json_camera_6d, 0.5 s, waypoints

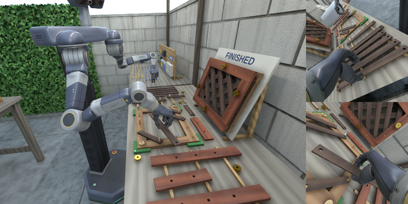R 51 117 739, 5 90 43, 93 -20 32, 26, tips 14 25 124, 24 65 125, 7 66 126, -10 43 56, -22 42 51. L -1 -209 1432, 4 90 44, -12 -43 89, 40, tips 15 -19 125, 24 -74 125, 6 -74 126, -10 -40 66, -21 -40 59. Base. Camera 536, -4 -90 -43
{"right": {"position": [0.051, 0.117, 0.739], "rotation": [-0.376, -0.384, 0.843, 0.926, -0.201, 0.321], "gripper": 0.026, "thumb": [0.014, 0.025, 0.124], "index": [0.024, 0.065, 0.125], "middle": [0.007, 0.066, 0.126], "ring": [-0.010, 0.043, 0.056], "little": [-0.022, 0.042, 0.051]}, "left": {"position": [-0.001, -0.209, 1.432], "rotation": [-0.992, 0.087, -0.095, -0.124, -0.429, 0.895], "gripper": 0.040, "thumb": [0.015, -0.019, 0.125], "index": [0.024, -0.074, 0.125], "middle": [0.006, -0.074, 0.126], "ring": [-0.010, -0.040, 0.066], "little": [-0.021, -0.040, 0.059]}, "base": [0.000, 0.000, 0.000]}

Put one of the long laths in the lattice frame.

{"right": {"position": [0.021, 0.102, 0.806], "rotation": [-0.778, -0.239, 0.580, 0.626, -0.363, 0.690], "gripper": 0.011, "thumb": [0.016, 0.037, 0.121], "index": [0.023, 0.060, 0.124], "middle": [0.006, 0.060, 0.123], "ring": [-0.011, 0.043, 0.055], "little": [-0.021, 0.041, 0.052]}, "left": {"position": [-0.001, -0.209, 1.432], "rotation": [-0.992, 0.087, -0.095, -0.124, -0.429, 0.895], "gripper": 0.041, "thumb": [0.015, -0.019, 0.124], "index": [0.024, -0.074, 0.125], "middle": [0.006, -0.074, 0.126], "ring": [-0.010, -0.040, 0.065], "little": [-0.021, -0.040, 0.059]}, "base": [0.000, -0.001, -0.001]}
